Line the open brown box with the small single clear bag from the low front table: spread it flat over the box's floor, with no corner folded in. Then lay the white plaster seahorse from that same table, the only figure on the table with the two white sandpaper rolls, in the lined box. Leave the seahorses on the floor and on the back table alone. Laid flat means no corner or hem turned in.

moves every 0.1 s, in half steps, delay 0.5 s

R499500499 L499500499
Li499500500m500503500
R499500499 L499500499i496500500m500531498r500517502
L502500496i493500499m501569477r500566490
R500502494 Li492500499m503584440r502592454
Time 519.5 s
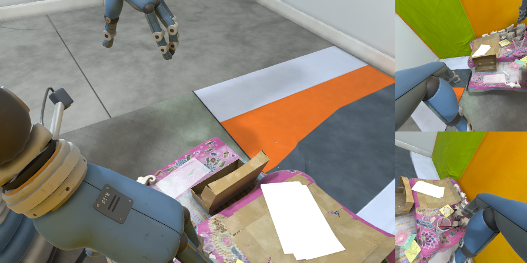C543 R483623303500600500597500477153t526483696i537667699m507668700r478668694e414457288 L460610453500600500403500523153t526517696i537333698m507332700r478331694e423439484

Li494499499m503558434r504575417
L499502499i497500500m502523456r504532429
L497502500m501505483
Lm501501490r500500491
Lt500499500r500500498
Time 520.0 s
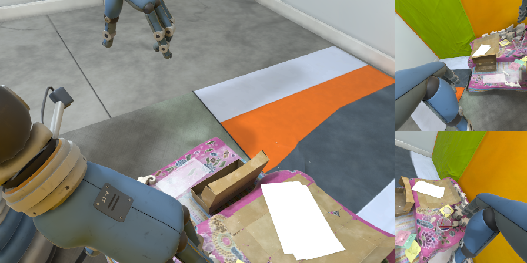C543 R482623304500600500597500477153t526483696i537667698m507668700r478668694e413457289 L460610453500600500403500523129t526517696i531334698m508390684r478383689e423438484

L499504499500496500500t500491502i500508502
L502510493500488503500t500485502i500511502
L508520485501478507500t500487501i500513501
L512528478501468510500
L515534472502460511500i499503498
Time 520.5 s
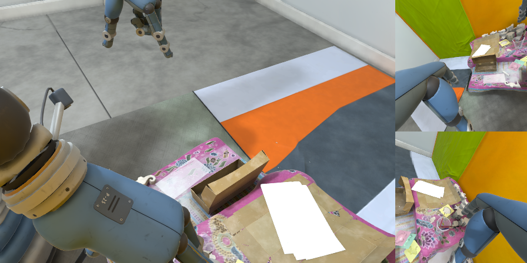C543 R482623303500600500597500477153t526483696i537667698m507668700r478668694e413457288 L460610453500600500403500523110t527518696i527333698m511430622r482435607e424439484

L516538470502456511500t500500498i499505499
L516538470502456511500t500496498i500504499
L516538470501456513500t500497500i500504500
L516538470501456513500t500495500i500501500
L516538470501458513500t500499500i500502500
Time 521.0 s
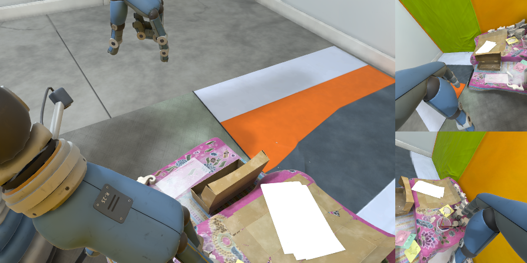C543 R482623303500600500597500477153t526483696i537667698m507668700r478668694e413457288 L461613451495600499401495510084t527501701i527351700m511430620r482435607e428440477

L516538470502458511500t500494500i500507500m500500497r500500497
L514538471502458511500t500498500i500502500m500500499r500500499
L516538470502456511500i500497500r500500501
L517538471502456511500
L517538471502456511500r500500501
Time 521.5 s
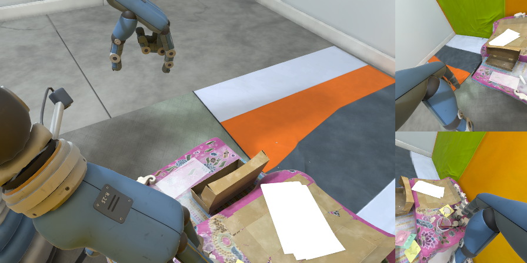C543 R482623303500600500597500477153t526483696i537667698m507668700r478668694e413457289 L464621445486599497404485477077t527497698i526356700m511430620r482435607e439444456

L515538472502458511500
L514538471502458511500
L514540474501458510500
L515540472498458510500
L515540472497458508500
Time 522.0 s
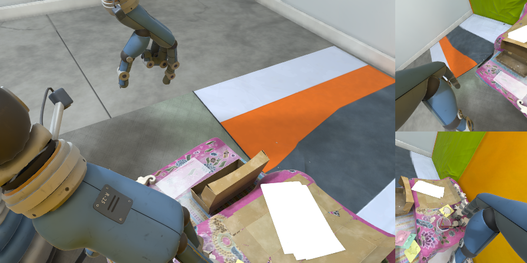C543 R482623303500600500597500477153t526483696i537667698m507668700r478668694e413457288 L467629439478597492418477448075t527494698i526356700m511430619r482435607e444449432

L518538470494458505500
L517538468493458504500e462598369
L514540471491458505500e478582423
L510542475491458505500e493568463
L510542478488458505500e506550495
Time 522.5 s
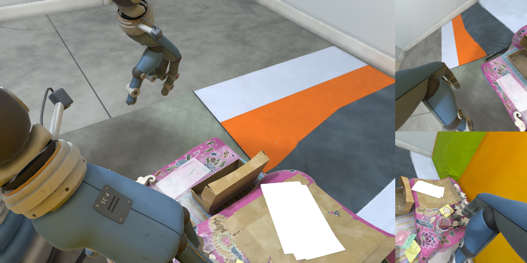C543 R482623303500600500597500477153t526483696i537667698m507668700r478668694e413457288 L469637433473595482441469425075t527494698i526356700m511430619r482435607e443460401

L510542478487458504500e515538516
L511542479487458504500e522532534
L511542476487456504500e524528538
L510542478487456504500e525530542
L510542475486456505500
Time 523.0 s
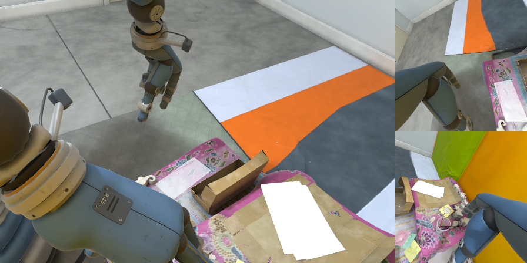C543 R482623303500600500597500477153t526483696i537667698m507668700r478668694e413457288 L473645425475591467469461413075t527494698i526356700m511430619r482435607e438478378

L508542476486456505500
L508542473486456505500
L510542475487458504500
L510544475486458505500
L510546475486458502500
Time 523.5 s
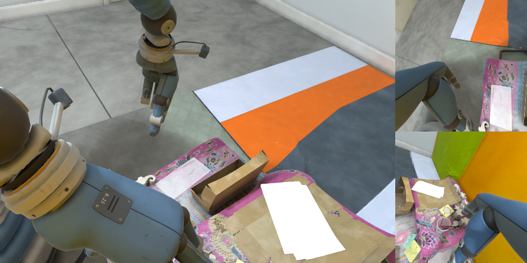C543 R482623303500600500597500477153t526483696i537667698m507668700r478668694e413457288 L476653419485587453499452412075t527494698i526356700m511430619r482435607e442485383

L511550476486460502500
L511554476487464501500
L511560479489468499500
L514566477490470498500e505562523
L515572481492470497500
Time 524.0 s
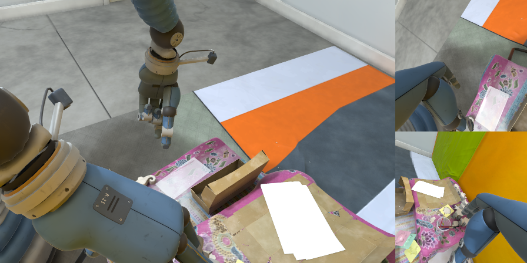C543 R482623303500600500597500477153t526483696i537667698m507668700r478668694e413457288 L479662413498581442528445421075t527494698i526356700m511430619r482435607e445493389

L515568481493472495500
L512560484493476495500
L509544489496482496500
hold
L501510499499496499500
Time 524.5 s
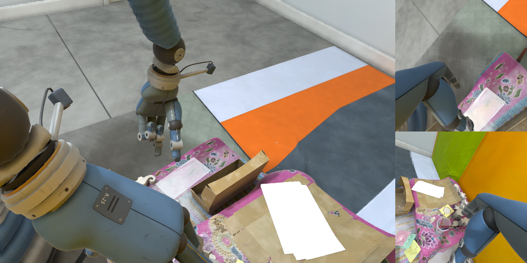C543 R482623303500600500597500477153t526483696i537667698m507668700r478668694e413457288 L482673408513576437546439436075t527494698i526356700m511430619r482435607e448503397

hold
hold
hold
hold
hold
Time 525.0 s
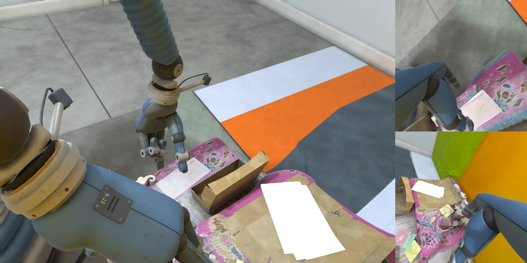C543 R482623303500600500597500477153t526483696i537667698m507668700r478668694e413457288 L485683405524574437553436445075t527494698i526356700m511430619r482435607e448513401

L499502501
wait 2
L497520500499500499500t500497500i500503500
L499536499496500496500i500504500r500500499
L499546499i500503500r500501500
L500540500496498496500t500497500i500504500r500500499
L499532499t500499500i500500501r500500501
L497528500i500499500
L503518503
L507510507
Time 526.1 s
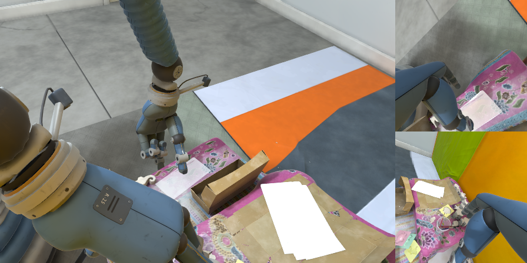C543 R482623303500600500597500477153t526483696i537667698m507668700r478668694e413457288 L485685405524573436553435446072t527492698i526359700m511430619r482435607e448516402

L512504510t500498500r500500499
L515504513
L515502516t502497500
L515502516t502496500
L513502518t503495500
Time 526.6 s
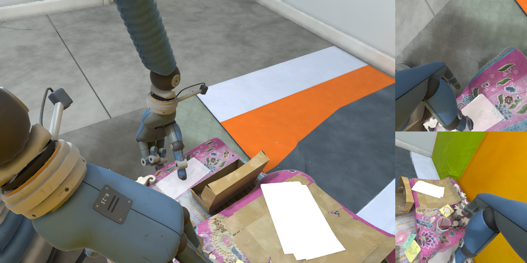C543 R482623303500600500597500477153t526483696i537667698m507668700r478668694e413457288 L485692405525571435552433447072t526493698i526360700m511430619r482435607e448522406

L513502520t502494500i500502500e497512500
L505502523t502495501i500504501
L497500524t502491501i501508500m500500495r500500496
L489500521t502488501i501510500m500501495r500500495
L485498519t502490501i500506500m500501495r500500495
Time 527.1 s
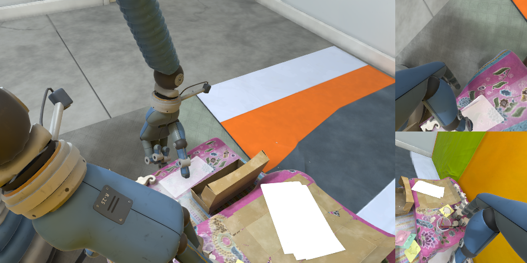C543 R482623303500600500597500477153t526483696i537667698m507668700r478668694e413457288 L488692407526571435552433447072t525493698i526359700m511430619r482435606e448523408

L482500519t502486500i500507500m500500495r500500495
L479500519t502489500i500503500m500500495r500500495
L482500519i500502500m500500495r500499496
L479500519t502490500i500501500m500500496r500499496
L482498519t501490500i500502500m500499497r500498498
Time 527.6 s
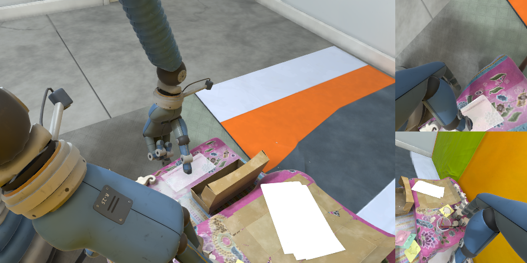C543 R482623303500600500597500477153t526483696i537667698m507668700r478668694e413457288 L490692411526571435552433447065t525490698i527368700m511430615r482435603e448523409

L481498517m500499500r500499500
L482500516t501491500i500503500
L484500515t501491500
L485498513i500503499m500500501r500500501
L485498513t501491499i500503499
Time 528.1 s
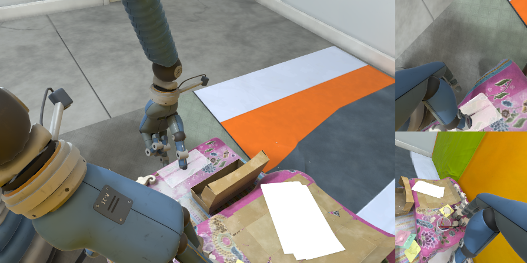C543 R482623303500600500597500477153t526483696i537667698m507668700r478668694e413457288 L486691414526571435552433448057t526485698i527373700m511431608r482434595e449521412

L487498512
L488498511t501492499i500502500
L493496507t501493500i500503500
L497496503t501492500i500504500
L501496499501500501500t501491500i500505500m500500498r500500499
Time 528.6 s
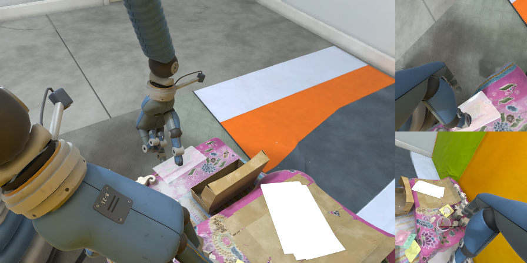C543 R482623303500600500597500477153t526483696i537667698m507668700r478668694e413457288 L484690417526571435552433447050t526479698i527378700m511430608r482433596e450519414

L502496496t501491499i500505500m500499497r500499497
L502496496503500503500t501491499i500505500m500499497
L500496497i500504500m500500499r500500499
L501496499t500493500i500503500m500501501r500500501
L503496497t500493500i500503500m500501502
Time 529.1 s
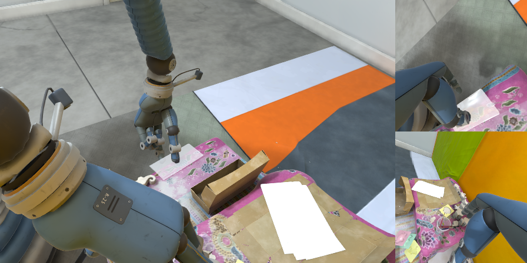C543 R482623303500600500597500477153t526483696i537667698m507668700r478668694e413457288 L482689419526571435552433447041t526473698i527382699m511430608r482433596e451518415

L502496496501500501500t501493500i501503500m500500501
L502496496t501493499i500504499m500499499r500500499
L502496496503500503500t501492499i500506499m500499498r500500498
L502498496t501495499i500503500m500499497r500499498
L503496494t501493499i501505500r500499498
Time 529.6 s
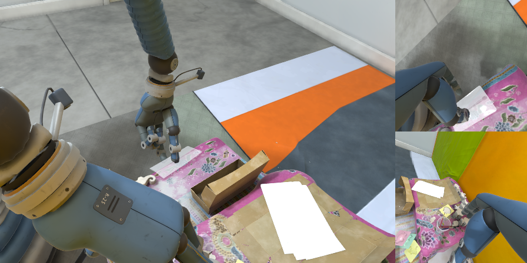C543 R482623303500600500597500477153t526483696i537667698m507668700r478668694e413457288 L483687418525572436553434447030t526465697i527389699m511429605r482433594e450517413

L503498497t501496500i500502500m500499497r499499498
L504496496501502501500t501493499i501505499
L503496497t500496500i500502500r500499498
L503496494t501493499i501505499r500500499
L503496494501500501500t501494499
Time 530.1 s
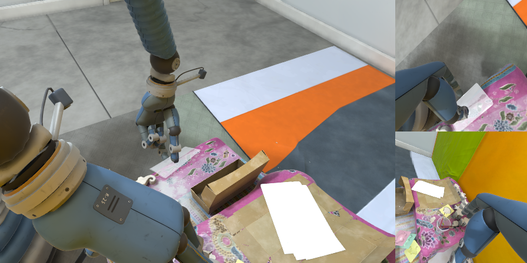C543 R482623303500600500597500477153t526483696i537667698m507668700r478668694e413457288 L483686417524573436554435446020t526458697i528395698m511429604r482432593e450516411

L503496494t501494499i501505499
L504496496i500503500
L503496497496500496500t500496500i500503500
L503494497492500491500t500496500i500503500e507488526
L501496499492500491500i500504500
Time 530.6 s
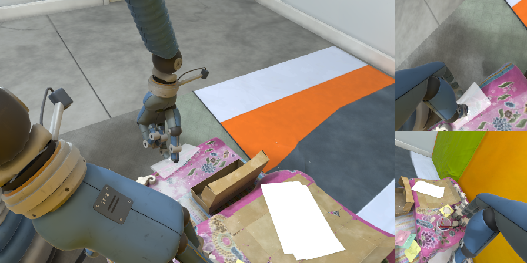C543 R482623303500600500597500477153t526483696i537667698m507668700r478668694e413457288 L484685416523574437554436445012t527452697i529400698m511428601r481431590e450516409

L500498500495500494500t500496499
L500500500t500496499i500504499
Lt500496499i501504499
hold
Li500503500
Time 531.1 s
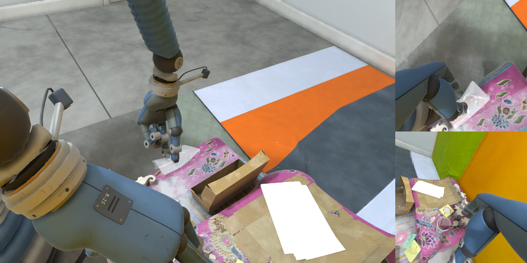C543 R482623303500600500597500477153t526483696i537667698m507668700r478668694e413457288 L485684415524573436553435446003t527446696i530405698m511428601r481431590e450514410

Lt500498500
hold
Lt500497500i500503499
hold
Lt500497500i500503500
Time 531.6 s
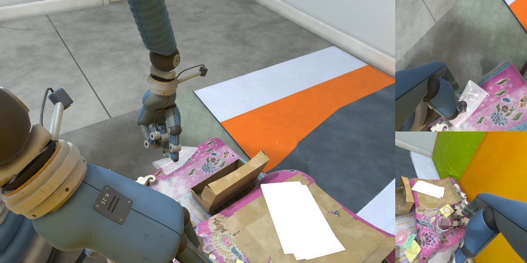C543 R482623303500600500597500477153t526483696i537667698m507668700r478668694e413457288 L485684415526571434551432448000t527441695i530409697m511428601r481431590e451513413

Li500503500
hold
Lt500497499i500503499
Lt500499500i500501500
Lt500500501i500500501
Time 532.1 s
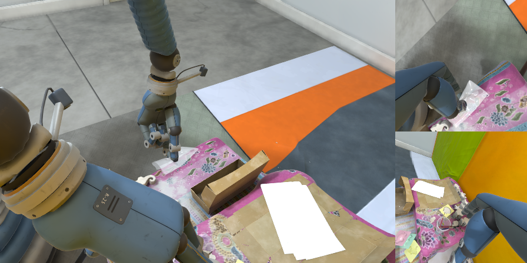C543 R482623303500600500597500477153t526483696i537667698m507668700r478668694e413457288 L485683415526571434551432448000t527439696i530411697m511428601r481431590e451513413

L501500501t500501501
L505496506499500499500t500499500m500500501r500500501
L512492510497500497500i500502500
L516488515496500496500
L518482514495500494500m500501501
L518472514492500494500t500498500r500501501
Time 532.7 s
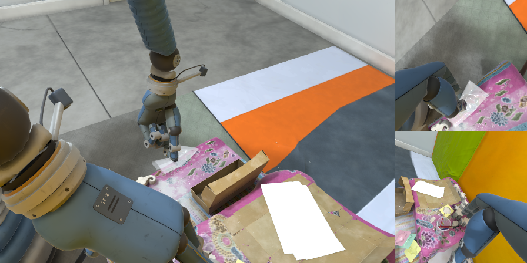C543 R482623303500600500597500477153t526483696i537667698m507668700r478668694e413457288 L485683415526571434551432448000t527439696i530412698m511428601r481431590e451513413

L517462509490500492500
L514446504492500494500i500502499m500500501
L513432499493502495500e505436506
L515412492
L516404488497504500500
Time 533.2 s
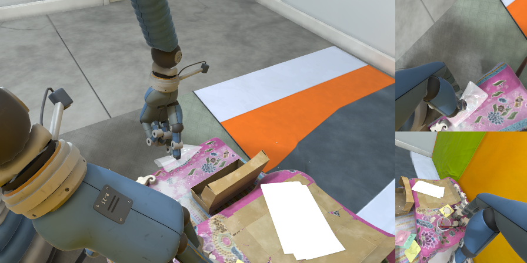C543 R482623303500600500597500477153t526483696i537667698m507668700r478668694e413457288 L488682417528569433550430449000t527439697i530413699m511428602r481431591e452512416

L522408480499506501500
L533420470497508503500
L550444454497512503500
L567464439494512503500e491506449
L581486426493514501500e492536453
